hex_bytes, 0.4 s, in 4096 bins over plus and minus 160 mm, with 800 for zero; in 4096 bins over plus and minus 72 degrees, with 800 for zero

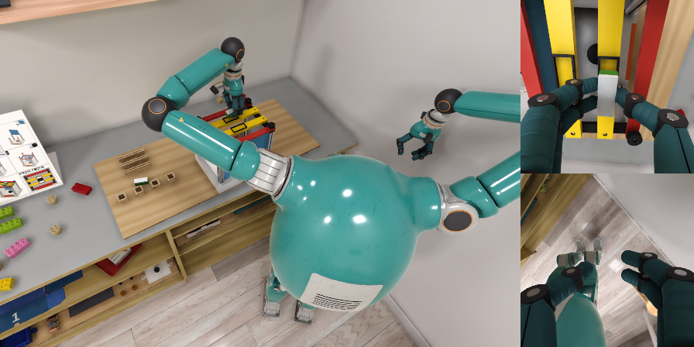R 585 735 683, -1 100 3, 98 1 -21, 31, tips 0 -25 145, 12 23 147, -12 23 147. L -45 714 829, 0 100 1, -56 0 83, 14, tips 0 15 144, 12 -15 146, -12 -16 146. Base. Camera 1001, 6 79 61, 100 -8 0

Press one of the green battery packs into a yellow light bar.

800800800800800800C2180080080080080080080080080084480884782980F7EFFFF800800800800800800800800800800800800
